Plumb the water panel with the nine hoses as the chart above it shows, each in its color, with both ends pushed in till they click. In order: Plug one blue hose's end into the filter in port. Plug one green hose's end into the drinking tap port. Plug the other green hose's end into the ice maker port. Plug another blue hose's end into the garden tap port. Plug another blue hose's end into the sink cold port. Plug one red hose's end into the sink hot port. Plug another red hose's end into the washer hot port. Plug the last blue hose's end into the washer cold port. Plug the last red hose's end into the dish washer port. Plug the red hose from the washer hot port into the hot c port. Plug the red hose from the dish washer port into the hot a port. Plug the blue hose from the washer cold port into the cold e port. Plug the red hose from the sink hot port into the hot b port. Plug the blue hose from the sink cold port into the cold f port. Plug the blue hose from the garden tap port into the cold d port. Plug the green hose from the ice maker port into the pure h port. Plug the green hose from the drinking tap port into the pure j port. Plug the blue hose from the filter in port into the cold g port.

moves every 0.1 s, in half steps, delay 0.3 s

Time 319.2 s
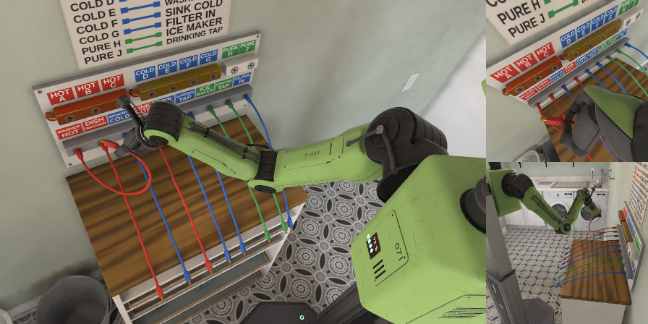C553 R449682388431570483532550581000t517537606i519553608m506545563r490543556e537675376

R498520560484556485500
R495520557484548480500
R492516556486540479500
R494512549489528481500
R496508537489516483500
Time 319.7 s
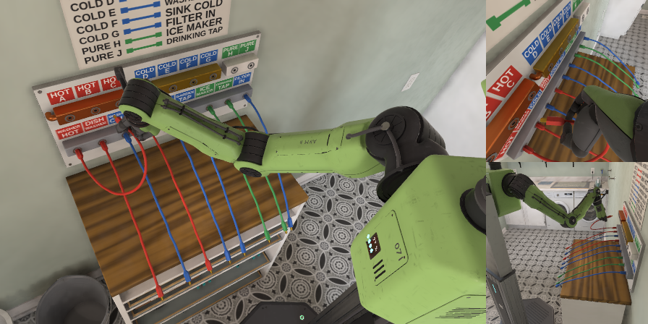C553 R449687406438578507572552546000t517537606i519553608m506545563r490543556e526664379

R500502519
hold
R502500499500500500500
hold
hold
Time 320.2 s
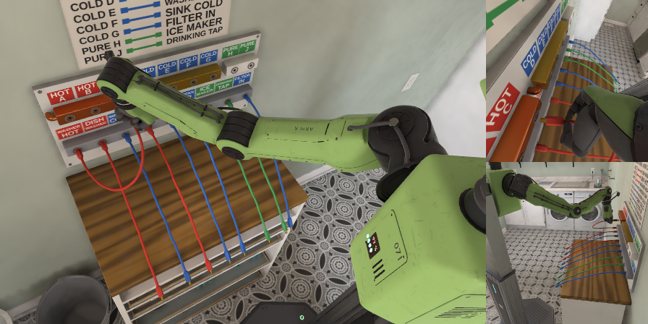C553 R448689414449586509583546531000t517537606i519553608m506545563r490543556e519654381

R500500500497506497500
R501498502496512495500
R499496503
R499500503
R498500505500500500500
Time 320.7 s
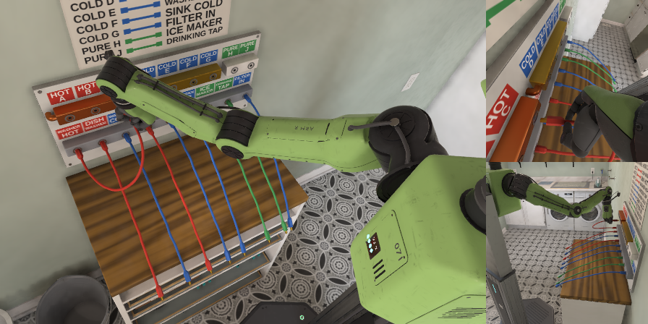C553 R448689414451587510585545527000t517537606i519553608m506545563r490543556e517652381

R496498506
R496498506
R496500506500500500500
R495500508
R493500511501500502500
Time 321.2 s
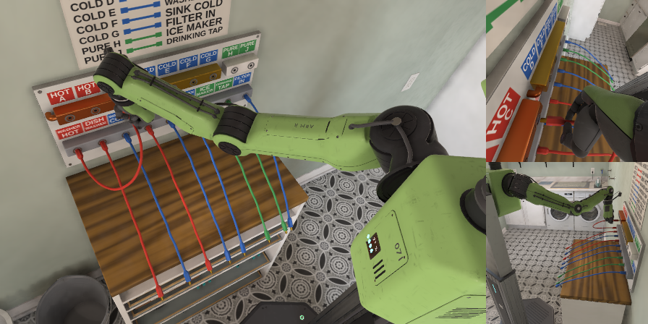C553 R447689416451587510585545526000t517537606i519553608m506545563r490543556e516650381

R493500511
R493498511499500503500
hold
hold
hold
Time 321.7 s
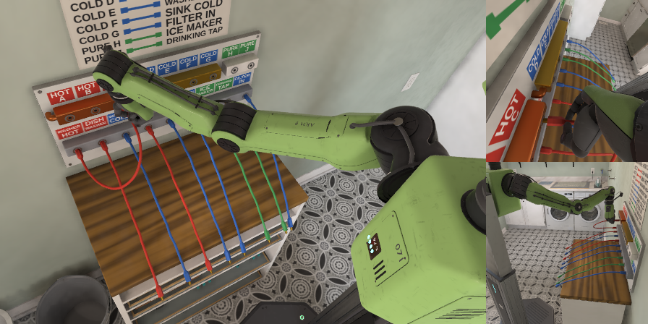C553 R446689417450586510585546526000t517537606i519553608m506545563r490543556e515648381

R494500506
R491498505
R487500511499500503500
R485502516
R484502521497500503500
R485504524
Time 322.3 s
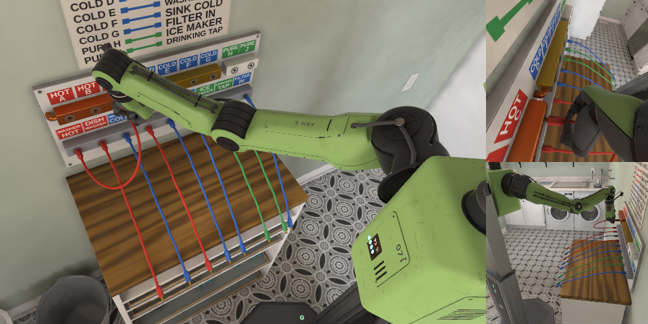C553 R445689418450586509585547525000t517537606i519553608m506545563r490543556e515646381

R487508528499500503500
R487510528
R489502523
R490496520i505476483
hold
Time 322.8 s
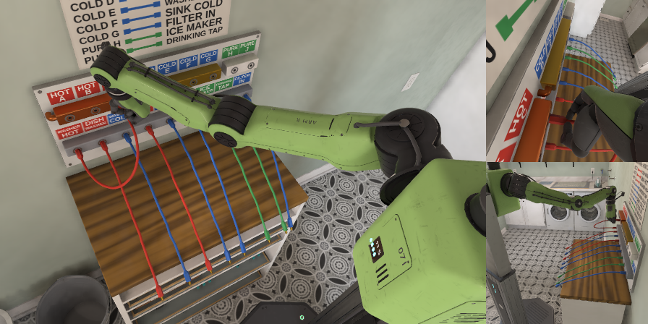C553 R443689419449585509584548525000t517538605i519554607m506545563r490543556e513643382

hold
R491498522i506476482
hold
R492498520
R498500507500500500500
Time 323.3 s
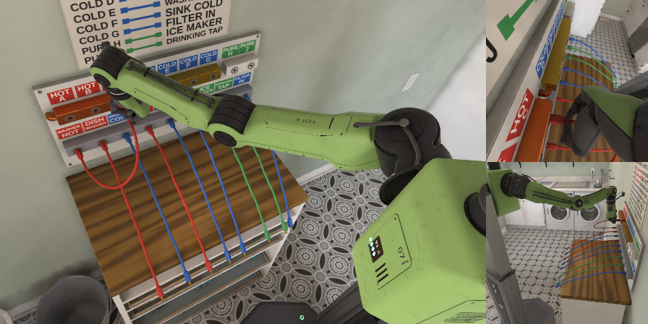C553 R443689419448585509584548524000t517538605i519554608m506545563r490543556e513643382

R504500494501500497500
R504500494t503516489i504483488m500500502r500499502
R501500497t502503497i501498497m500500504r500498506
Rt501494501i499509500m500499509r500498508
Rt501492502i499511500m500499505r500500507
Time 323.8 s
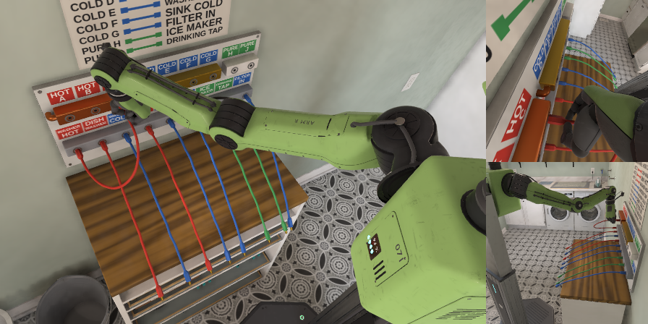C553 R444689419449585510584548525000t517537606i519553608m506545563r490542556e515646381

R499498498t501492502i498511500m500500503r500500505
Rt500497500i499504500m500500502
R500500500m500500504r500499501
hold
R506490498
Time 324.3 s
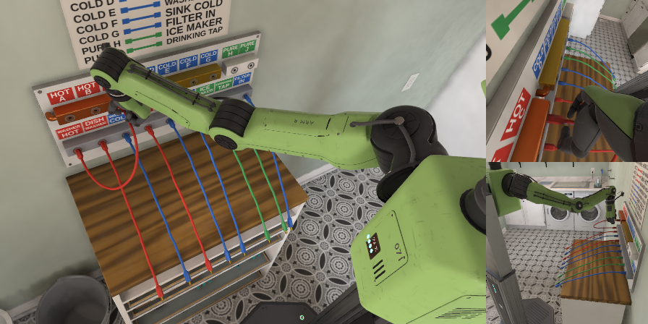C553 R444689418449586509584547525011t518529607i517566607m506544571r490541566e514646381

R512480498502500499500
R518470498507500502500
R522466496508498504500
R516478496505498502500
R506492498
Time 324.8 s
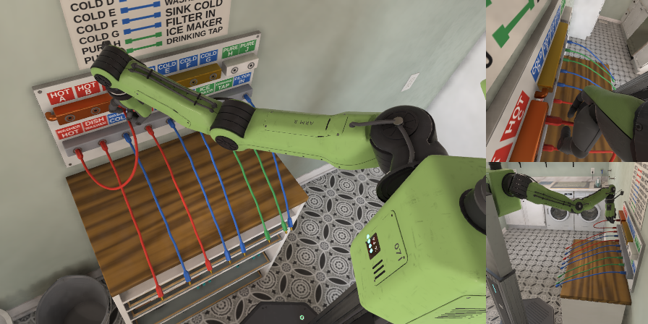C553 R446685418449585511584547526010t518530606i518565607m506544574r490540566e516648382

hold
hold
hold
R501490480509488512500
R502484459516472520500
